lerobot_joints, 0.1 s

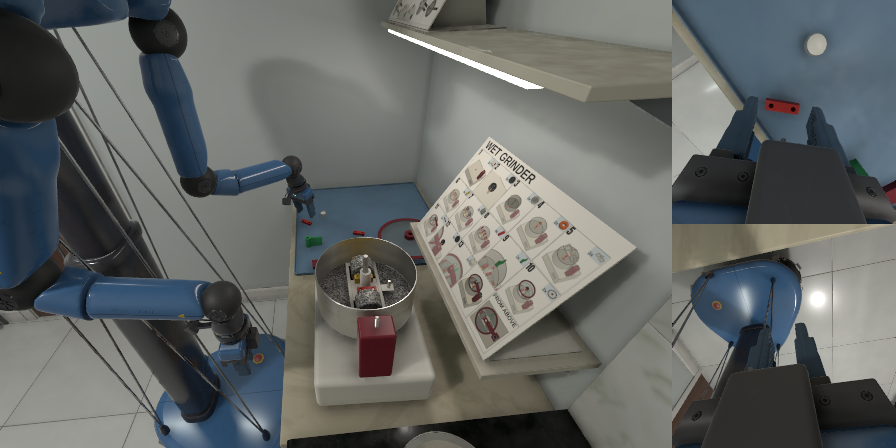R joints 0 -36 116 0 -80 0, 204 -216 74, -1 0 -100, 0 -100 0, 26. L joints 36 -9 95 -3 -74 14, 347 421 61, 14 15 -98, 76 -65 0, 56. Torso joints 822. Base. Camera 409 -620 758, 4 80 -59, 100 -8 -4
{"right_j1.pos": 0.2, "right_j2.pos": -35.6, "right_j3.pos": 115.6, "right_j4.pos": -0.1, "right_j5.pos": -80.3, "right_j6.pos": -0.1, "right_grip.pos": 27, "left_j1.pos": 35.8, "left_j2.pos": -9.2, "left_j3.pos": 94.7, "left_j4.pos": -2.7, "left_j5.pos": -73.9, "left_j6.pos": 14.1, "left_grip.pos": 59, "t1.pos": 822.0, "forward.pos": 0.0, "left.pos": 0.0, "turn_left.pos": 0.0}

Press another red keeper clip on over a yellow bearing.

{"right_j1.pos": 0.2, "right_j2.pos": -35.6, "right_j3.pos": 115.6, "right_j4.pos": -0.1, "right_j5.pos": -80.3, "right_j6.pos": -0.1, "right_grip.pos": 27, "left_j1.pos": 35.8, "left_j2.pos": -8.8, "left_j3.pos": 91.2, "left_j4.pos": -2.7, "left_j5.pos": -70.9, "left_j6.pos": 14.2, "left_grip.pos": 59, "t1.pos": 822.0, "forward.pos": -0.1, "left.pos": 0.1, "turn_left.pos": 0.0}
